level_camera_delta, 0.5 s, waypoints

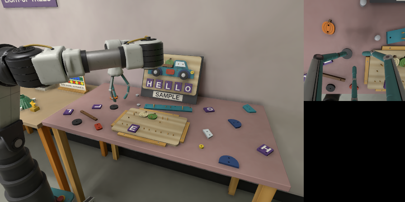R -206 473 944, 0 100 -1, 63 0 -78, 59, tips 0 -36 199, 31 19 199, -31 18 199. Base. Camera 546, -1 47 88, 100 1 0

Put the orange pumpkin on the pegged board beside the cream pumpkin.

R445513625501499500499t500501500i500500500m500500500 B500500500
